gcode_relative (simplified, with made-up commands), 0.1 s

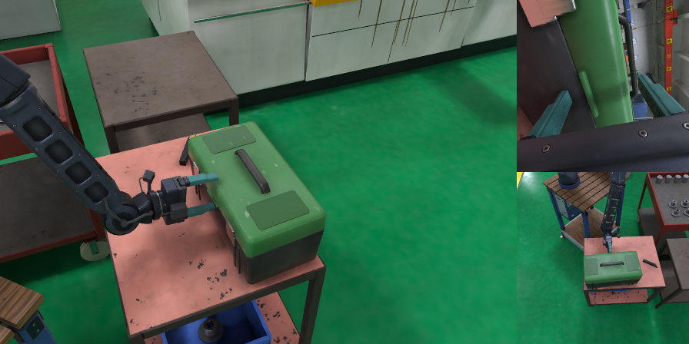R 442 691 770, 65 74 -14, 9 11 99, 90. Camera 833 8 1579, -26 68 -69, 92 38 2

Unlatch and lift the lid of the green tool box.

G91 G1 X0.6 Y1.3 Z14.9 A-0.8 B0.7 C0.0 S90.0
